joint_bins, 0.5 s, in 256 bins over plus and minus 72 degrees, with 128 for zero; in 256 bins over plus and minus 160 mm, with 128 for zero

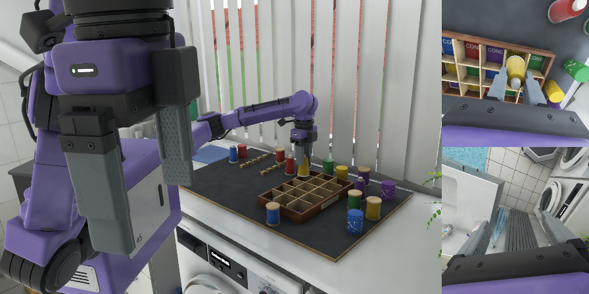R joints 162 -8 -52 59 86 -154 25, 403 -410 494, 0 0 -100, 0 100 0, 94. L joints 108 91 84 85 -46 -127 8, 417 600 128, 0 0 -100, 51 86 0, 32. Torso joints 740. Base. Camera 546 -631 622, -32 89 -33, 95 31 -7

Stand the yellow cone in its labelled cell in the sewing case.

128 128 128 128 128 128 128 255 125 129 124 129 122 139 121 0 128 128 128 128
